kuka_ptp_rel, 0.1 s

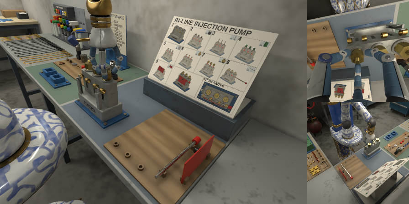R joints 18 6 27 121 -4 54 -39, 411 44 992, 1 -1 -100, 64 77 0, 41, tips 0 -29 147, 25 14 147, -25 14 146. Torso joints 512. Base. Camera 110 -453 1237, 63 56 -54, 69 -72 7

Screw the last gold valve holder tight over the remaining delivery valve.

PTP_REL {A1 0.61, A2 0.08, A3 0.69, A4 -0.03, A5 -0.19, A6 0.02, A7 -10.88}
GRIP(31.8)
SET_thumb({thumb_x 0.0, thumb_y 2.1, thumb_z 0.0})
SET_index({index_x -1.9, index_y -0.8, index_z 0.1})
SET_middle({middle_x 2.1, middle_y -1.0, middle_z 0.0})
